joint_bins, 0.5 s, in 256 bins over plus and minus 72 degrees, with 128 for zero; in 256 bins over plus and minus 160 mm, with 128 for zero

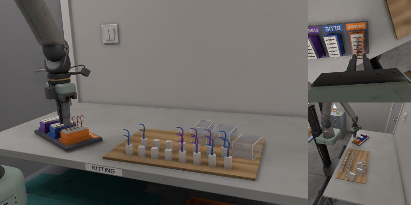R joints 12 13 16 133 -8 36 34, 392 15 89, -1 -2 -100, -41 -91 2, 19. Torso joints 520. Base. Camera -343 -639 359, 88 41 -23, 41 -91 -5

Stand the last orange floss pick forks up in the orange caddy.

128 128 128 128 128 128 129 78 128 128 128 128
